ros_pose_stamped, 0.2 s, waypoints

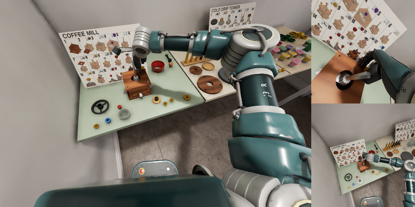R 622 57 120, -1 0 -100, 97 26 -1, 29, tips 15 24 125, 24 69 125, 6 68 125, -10 40 66, -21 39 59. Base. Camera 124 -5 514, 54 -4 -84, -7 -100 0
pose: {position: {x: 0.6217, y: 0.0572, z: 0.1200}, orientation: {x: -0.608, y: -0.794, z: 0.000, w: 0.004}}
gripper: {position: 0.0294}
thumb: {thumb_x: 0.0147, thumb_y: 0.0241, thumb_z: 0.1247}
index: {index_x: 0.0240, index_y: 0.0685, index_z: 0.1252}
middle: {middle_x: 0.0060, middle_y: 0.0684, middle_z: 0.1252}
ring: {ring_x: -0.0097, ring_y: 0.0401, ring_z: 0.0657}
little: {little_x: -0.0212, little_y: 0.0388, little_z: 0.0594}
base: {forward: 0.0000, left: 0.0000, turn_left: 0.000}

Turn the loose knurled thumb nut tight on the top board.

pose: {position: {x: 0.6288, y: 0.0220, z: 0.1202}, orientation: {x: -0.610, y: -0.793, z: 0.000, w: 0.005}}
gripper: {position: 0.0279}
thumb: {thumb_x: 0.0151, thumb_y: 0.0249, thumb_z: 0.1242}
index: {index_x: 0.0233, index_y: 0.0690, index_z: 0.1255}
middle: {middle_x: 0.0059, middle_y: 0.0681, middle_z: 0.1253}
ring: {ring_x: -0.0097, ring_y: 0.0402, ring_z: 0.0656}
little: {little_x: -0.0209, little_y: 0.0388, little_z: 0.0589}
base: {forward: 0.0000, left: 0.0001, turn_left: 0.001}
